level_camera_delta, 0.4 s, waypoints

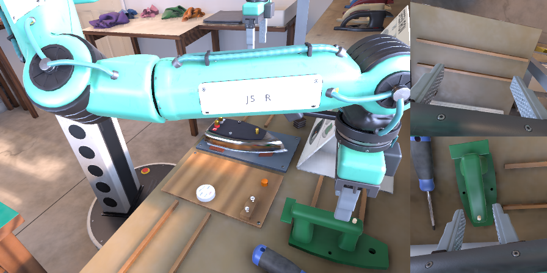R 177 347 280, -1 100 -1, 39 1 92, 38. L 129 268 827, -1 100 1, 48 0 88, 91. Base. Camera 1254, -6 58 81, 99 11 0

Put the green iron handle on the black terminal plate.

R497546499501504499500 L500500500
